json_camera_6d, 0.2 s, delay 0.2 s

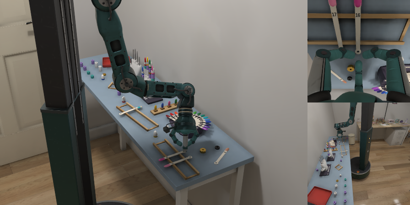R 130 190 1765, 0 86 51, 2 -51 86, 20, tips 0 -19 136, 16 9 136, -16 9 136. Base. Camera 1870, -1 -86 -50
{"arm": {"position": [0.130, 0.190, 1.765], "rotation": [-1.000, -0.007, 0.019, 0.020, -0.505, 0.863], "gripper": 0.020, "thumb": [0.000, -0.019, 0.136], "index": [0.016, 0.009, 0.136], "middle": [-0.016, 0.009, 0.136]}, "base": [0.000, 0.000, 0.000]}

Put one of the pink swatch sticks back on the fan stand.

{"arm": {"position": [0.130, 0.198, 1.768], "rotation": [-1.000, -0.028, 0.008, 0.021, -0.494, 0.869], "gripper": 0.020, "thumb": [0.000, -0.019, 0.136], "index": [0.016, 0.009, 0.136], "middle": [-0.016, 0.009, 0.136]}, "base": [0.000, 0.000, 0.000]}
